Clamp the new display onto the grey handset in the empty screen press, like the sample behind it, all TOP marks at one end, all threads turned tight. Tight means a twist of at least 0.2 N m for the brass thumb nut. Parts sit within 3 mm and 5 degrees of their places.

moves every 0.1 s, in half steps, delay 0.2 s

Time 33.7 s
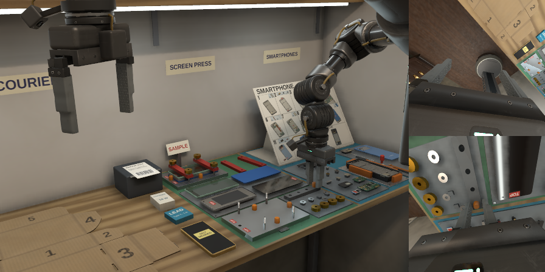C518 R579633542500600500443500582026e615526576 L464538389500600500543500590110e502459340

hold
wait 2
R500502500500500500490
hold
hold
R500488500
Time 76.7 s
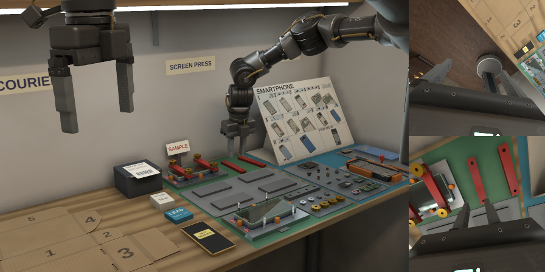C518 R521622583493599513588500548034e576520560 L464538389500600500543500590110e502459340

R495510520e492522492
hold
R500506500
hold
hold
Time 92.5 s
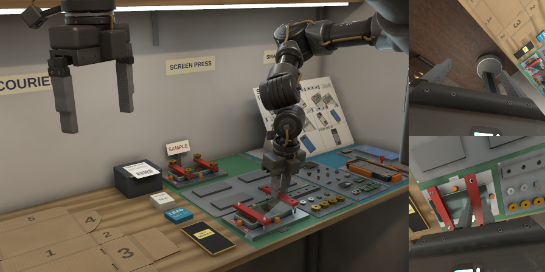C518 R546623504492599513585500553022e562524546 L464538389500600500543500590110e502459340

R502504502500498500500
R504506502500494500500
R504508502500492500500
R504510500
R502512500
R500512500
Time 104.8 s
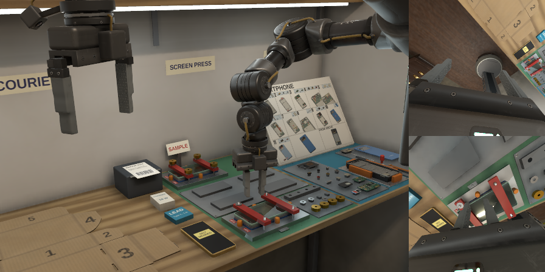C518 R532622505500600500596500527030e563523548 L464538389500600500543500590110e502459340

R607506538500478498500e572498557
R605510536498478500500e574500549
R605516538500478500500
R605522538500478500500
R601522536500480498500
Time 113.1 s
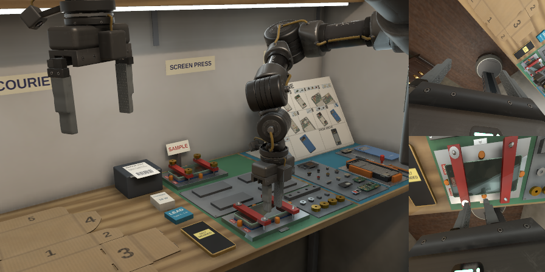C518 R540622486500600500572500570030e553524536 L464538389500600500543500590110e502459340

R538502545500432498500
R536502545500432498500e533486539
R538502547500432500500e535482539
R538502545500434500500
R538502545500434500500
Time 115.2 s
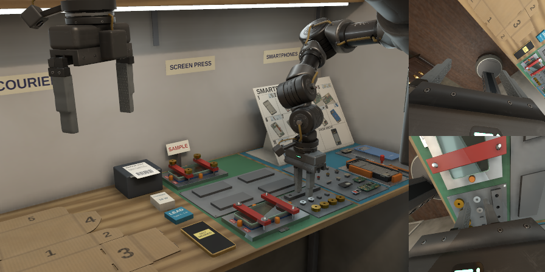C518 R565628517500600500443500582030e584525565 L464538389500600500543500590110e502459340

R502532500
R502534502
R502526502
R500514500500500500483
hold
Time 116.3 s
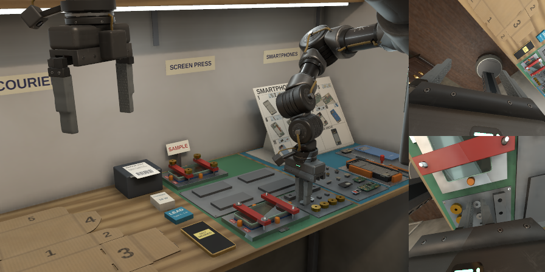C518 R565634517500600500443500582017e584530564 L464538389500600500543500590110e502459340

hold
R500490500
R496474500
R480458499
R458452499
R434458498
R420472497e457468476
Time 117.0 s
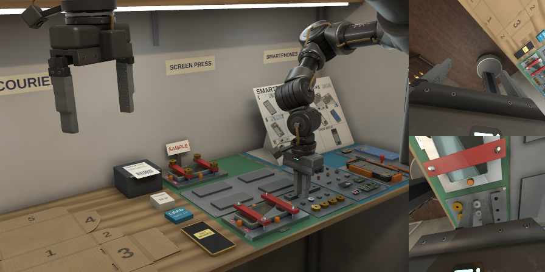C518 R563628517500600500443500582017e584526564 L464538389500600500543500590110e502459340

R420486499e457478472
R428496499e463488475
R448504500e473498479
R466508499
R482508499
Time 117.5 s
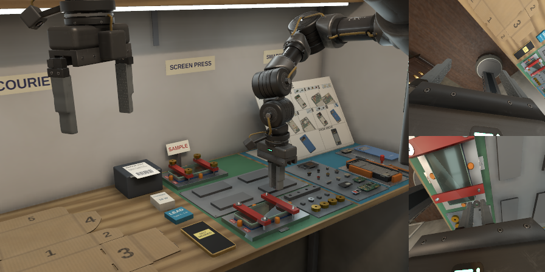C518 R544623516501600500443501582017e574519559 L464538389500600500543500590110e502459340

R492508500
hold
hold
R502502500
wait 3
R498502498
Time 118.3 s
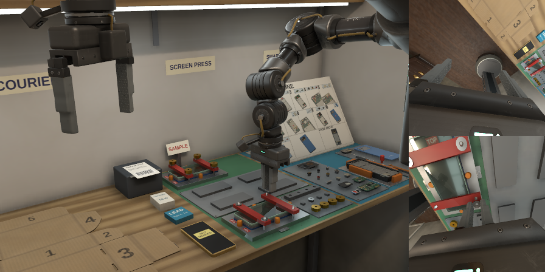C518 R541624516500600500443500582017e571520556 L464538389500600500543500590110e502459340

R494504496
R492506494
R492508494
R494508494
R496508498
R500510500
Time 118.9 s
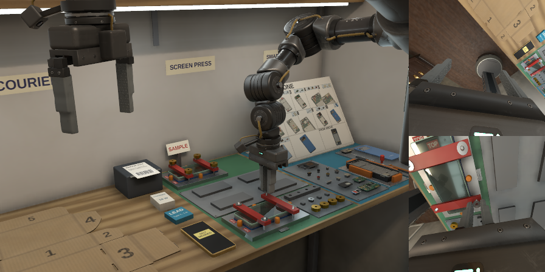C518 R540624515501600500443500582017e570521555 L464538389500600500543500590110e502459340

R500510500
R500510500
R500510500
hold
hold
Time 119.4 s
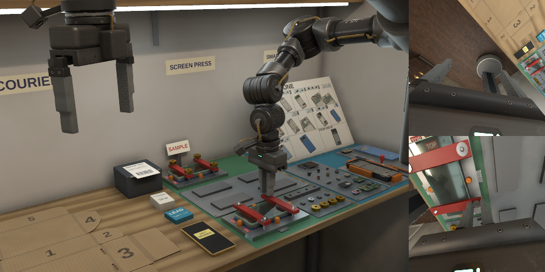C518 R539626515501600500443500582017e570522555 L464538389500600500543500590110e502459340

R500502500
hold
hold
hold
R500502500500500500510
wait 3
R500498500
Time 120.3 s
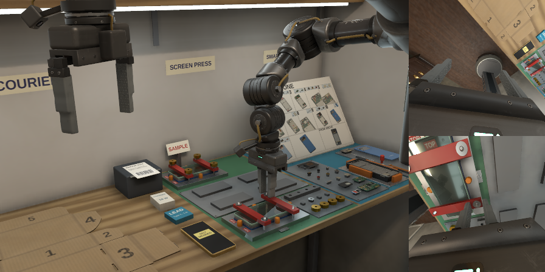C518 R539627515501600500443500582027e570523555 L464538389500600500543500590110e502459340

R502488500
R518478503500500502503
R546478508
R576486515500500500500
R595500521
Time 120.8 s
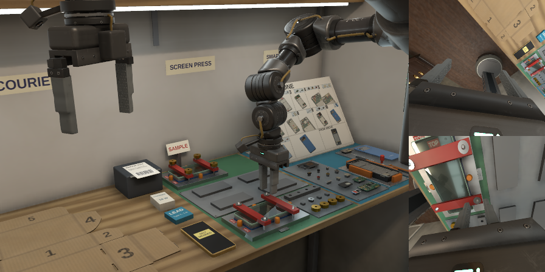C518 R541624515500600500443500582030e571521556 L464538389500600500543500590110e502459340

R603514522
R601524520
R584526515e555518528
R562522512e539512517
R538516505
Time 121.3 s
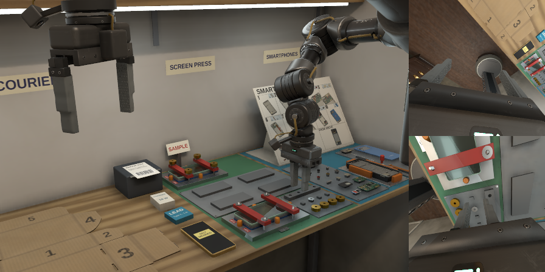C518 R565625520500600500443500582030e586522566 L464538389500600500543500590110e502459340

R520510503
hold
hold
hold
R500502500
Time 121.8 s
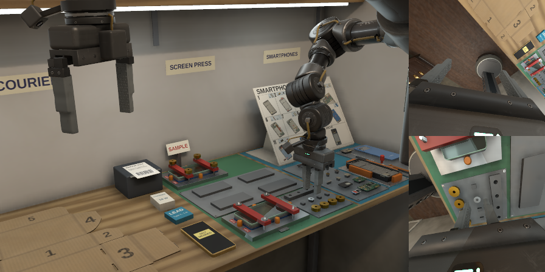C518 R572628521500600500443500582030e592524569 L464538389500600500543500590110e502459340

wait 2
R500512500
R500522500
R500532500
R502534500
R500526502
R500514500500500500483
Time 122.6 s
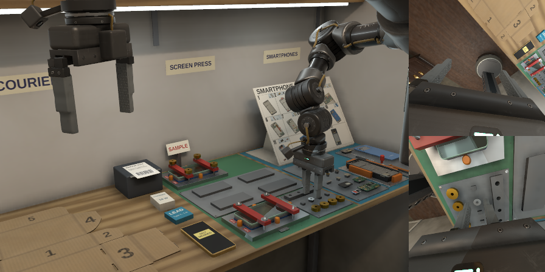C518 R572632521500600500443500582030e592527568 L464538389500600500543500590110e502459340

hold
Re506506502
hold
hold
R502504500500498500494
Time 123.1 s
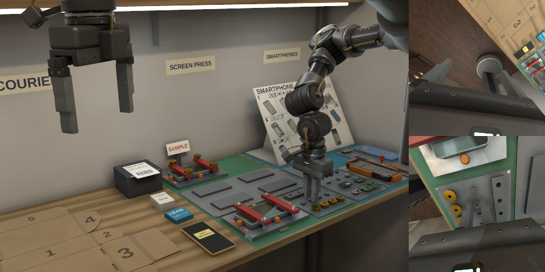C518 R572634522500600500443500582018e593530568 L464538389500600500543500590110e502459340

hold
R500502500500500500500
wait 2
R502492500
R500480498
R490466486
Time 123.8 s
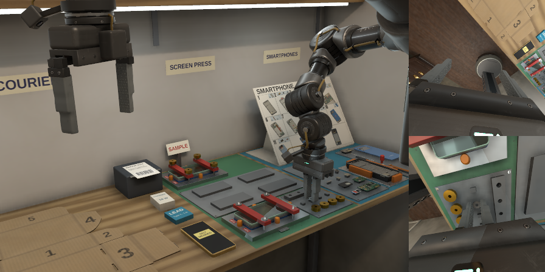C518 R572634522500600500443500582017e593530568 L464538389500600500543500590110e502459340

R479460467
R468462449
R460468437
R456478428
R455486426
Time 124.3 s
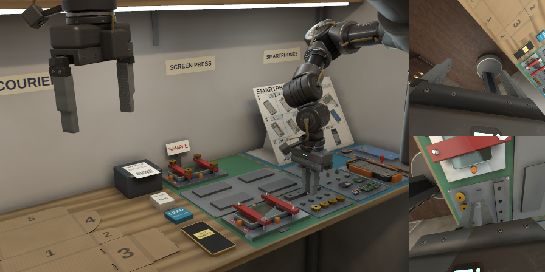C518 R570627517500600500443500582017e586526566 L464538389500600500543500590110e502459340

R458494432
R462500439
R474506455e454500456
R483510471e471502471
R492510490
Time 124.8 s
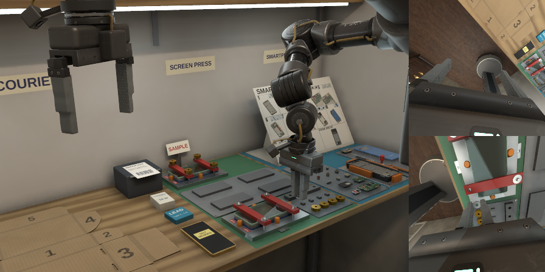C518 R558622499500600500443500582017e567525552 L464538389500600500543500590110e502459340

hold
hold
hold
hold
hold
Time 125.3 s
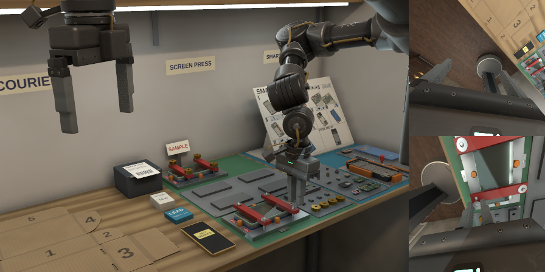C518 R556624495500600500443500582017e563526548 L464538389500600500543500590110e502459340

hold
hold
hold
R498504498
R494504496
R492506494
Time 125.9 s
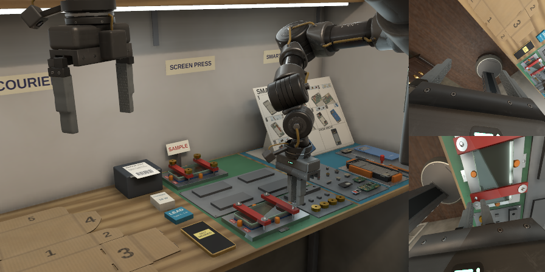C518 R556624495500600500443500582017e563526548 L464538389500600500543500590110e502459340

R492506494
R494508494
R496510496
R498514498
R500514500
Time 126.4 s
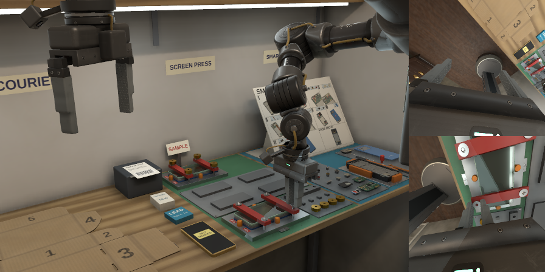C518 R554625494500600500443500582017e562527547 L464538389500600500543500590110e502459340

R502512500
hold
hold
hold
hold
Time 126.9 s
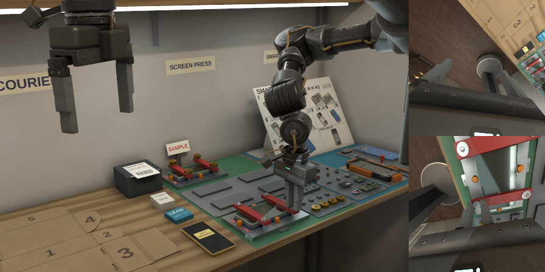C518 R554627493500600500443500582017e562529546 L464538389500600500543500590110e502459340

hold
R500502500500500500510
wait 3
R500496500
R500486502
R514478510500500500510
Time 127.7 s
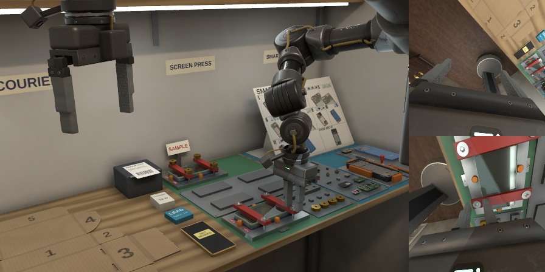C518 R554627493500600500443500582027e562529546 L464538389500600500543500590110e502459340

R539478527
R560490544
R574506555
R568520548
R553524538
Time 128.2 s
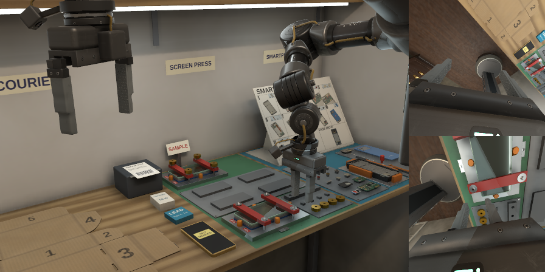C518 R562623500500600500443500582037e567525552 L464538389500600500543500590110e502459340

R531522521
R514514510
R506506502
hold
hold
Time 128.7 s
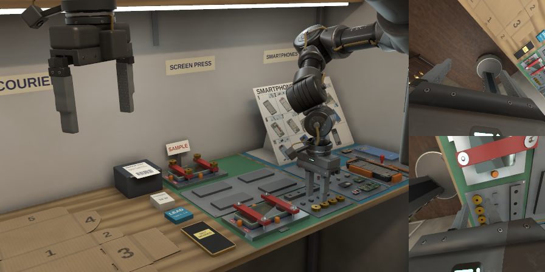C518 R572627507500600500443500582037e579529561 L464538389500600500543500590110e502459340

hold
hold
hold
R500514500
R500528502
R502540502e504524496
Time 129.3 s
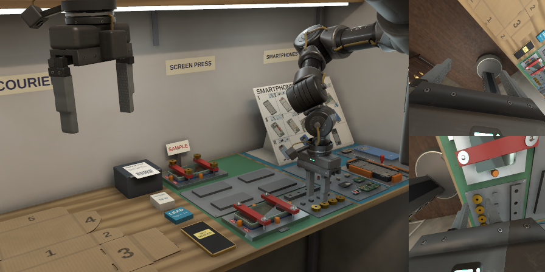C518 R572627507500600500443500582037e579529561 L464538389500600500543500590110e502459340

R500544502
R500534500
R500520500500500500483
hold
hold
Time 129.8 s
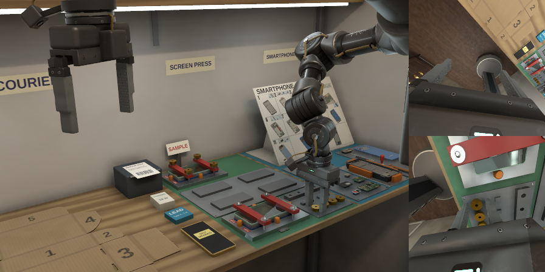C518 R572635507500600500443500582037e580535560 L464538389500600500543500590110e502459340

hold
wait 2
R500502500500500500493
R500502498500500500504
hold
hold
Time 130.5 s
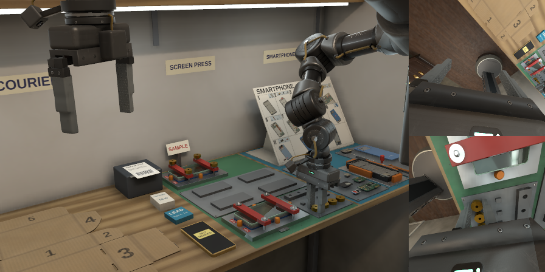C518 R572636507500600500443500582025e581536560 L464538389500600500543500590110e502459340

R500488500
R498474500500498500500
R484452499500490500500
R468440495500480500500
R442446494500458500500
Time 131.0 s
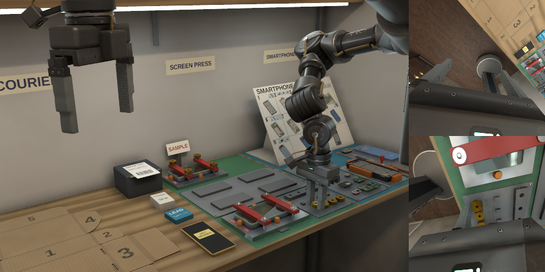C518 R572632507500600500442500581025e580534560 L464538389500600500543500590110e502459340

R426466491500438500500
R416484491500428500500e457468470
R414494491500424500500
R412500489500422500500
R412502489500422500500
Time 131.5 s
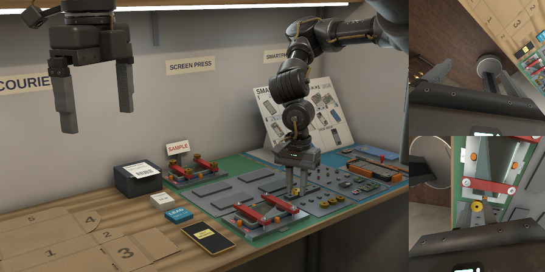C518 R558622505500600500415500553025e572523556 L464538389500600500543500590110e502459340

R414502489500422502500
R414502491498422502500
R412502491500430500500
R412502491500442500500
R422506489500464502500
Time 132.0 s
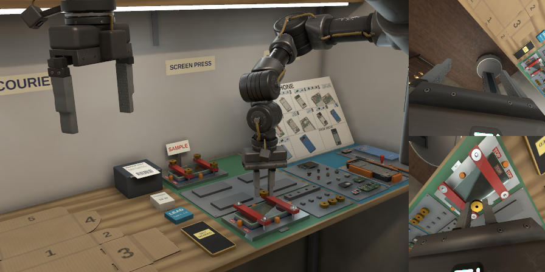C518 R533622502500600500402500481025e561519547 L464538389500600500543500590110e502459340

R442508492500484502500
R468510497
R488510500
hold
R502504500500500500500
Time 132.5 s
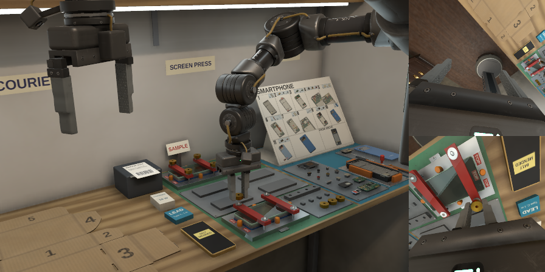C518 R518623501500600500408500460025e554519537 L464538389500600500543500590110e502459340

hold
R500502500
hold
hold
R500504500
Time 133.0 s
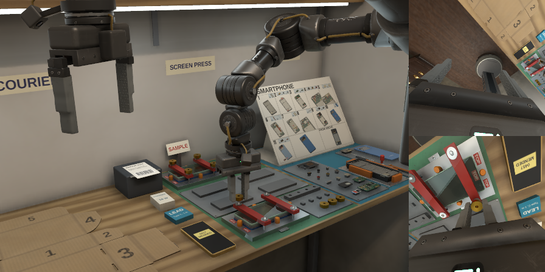C518 R518623501500600500408500460025e553520537 L464538389500600500543500590110e502459340

R500508500
R500510500
R500510500
R502510500
R500510500
R500502500
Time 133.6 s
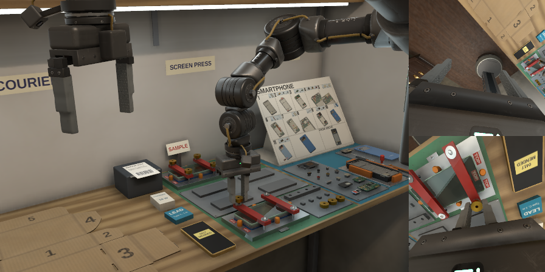C518 R518625501500600500408500460025e553521537 L464538389500600500543500590110e502459340

hold
hold
hold
hold
hold
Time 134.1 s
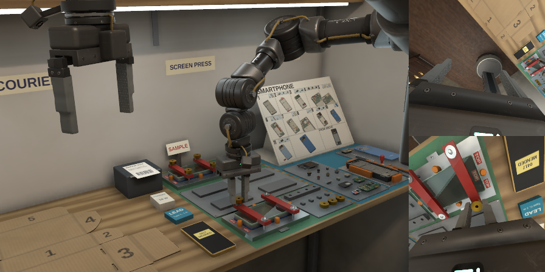C518 R518625501500600500408500460025e553521537 L464538389500600500543500590110e502459340

R500502500500550500500
R502502500500600500500
R502502500500626500500
R502502500500626500500
R502502500500628500500
R500502500500630500500
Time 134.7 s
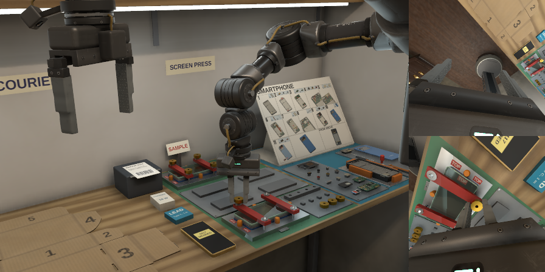C518 R519625501500600500403500524025e555525538 L464538389500600500543500590110e502459340

R500502500502628500500
R500502500502626500500e506516502
R500502500500628500500e500502500
R500502500500628502500
R500502500502630500500e500498500
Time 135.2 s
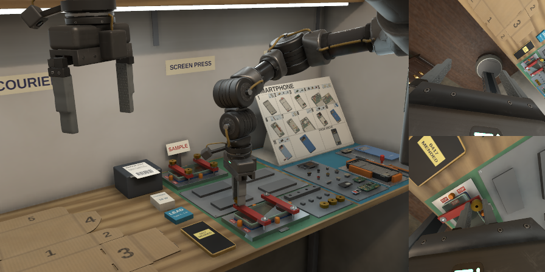C518 R519625501500600500479500598025e557532539 L464538389500600500543500590110e502459340

R500502500502628500500e498498498
R500502500502628500500e496496496
R500502500502628500500e500504498
R500502500500628500500e498500498
R500502500500628500500e498502498
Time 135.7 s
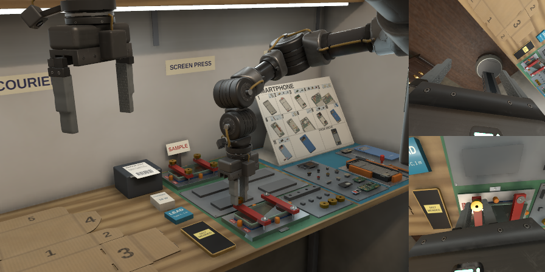C518 R519625501500600500579500561025e558532540 L464538389500600500543500590110e502459340

R500502500500628500500e496494498
R500502500502628500500e498500498
R500502502502628500500e498498498
R500502502500628500500e500502500
R500502502500628500500e500498500
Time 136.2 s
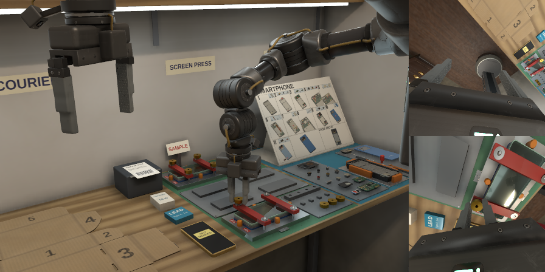C518 R518625501500600500589500455025e557532539 L464538389500600500543500590110e502459340

R500502502500620500510
R500502502500578500500
R500504500500534500500
hold
R502502498500492500500
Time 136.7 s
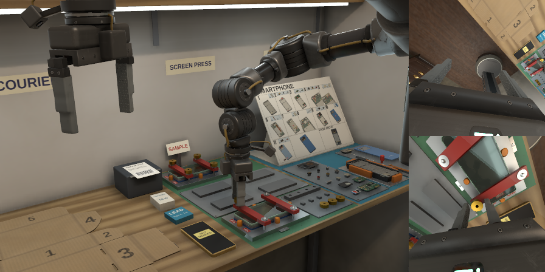C518 R518625501500600500522500402035e558533540 L464538389500600500543500590110e502459340

R502502500500448500500e496486500
R502502500500404500500
R500502500500378500500
R500500500500374500500e490470496
R500502500500372500500
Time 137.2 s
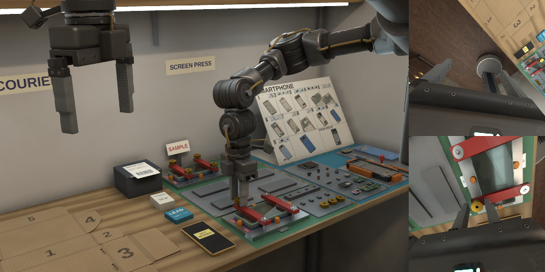C518 R519625501500600500559500419035e557532539 L464538389500600500543500590110e502459340

R500502500498372500500e488464494
R500502500498372500500
R500500500500372500500
R500502500500372500500
R500502500500372500500e487470486
